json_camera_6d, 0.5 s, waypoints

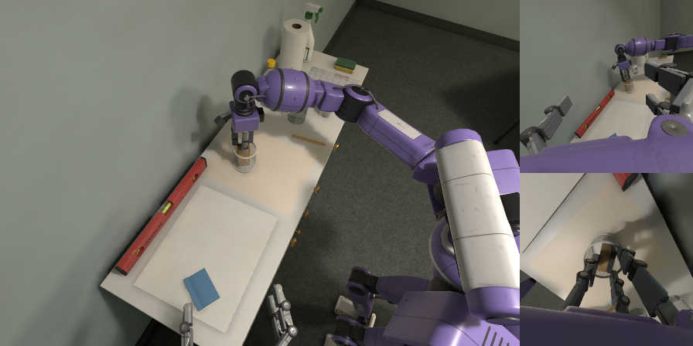R -56 -101 1024, -5 55 83, -21 -82 53, 28. L -46 206 487, -19 -77 61, 97 -6 23, 128. Camera 920, 5 -55 -83
{"right": {"position": [-0.056, -0.101, 1.024], "rotation": [-0.977, 0.145, -0.159, -0.208, -0.820, 0.533], "gripper": 0.028}, "left": {"position": [-0.046, 0.206, 0.487], "rotation": [0.137, -0.637, -0.758, 0.972, -0.060, 0.226], "gripper": 0.128}}

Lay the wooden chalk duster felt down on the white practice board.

{"right": {"position": [-0.035, -0.145, 0.930], "rotation": [-0.964, 0.062, -0.257, -0.187, -0.846, 0.499], "gripper": 0.017}, "left": {"position": [-0.045, 0.167, 0.587], "rotation": [0.269, -0.739, -0.618, 0.960, 0.156, 0.231], "gripper": 0.088}}
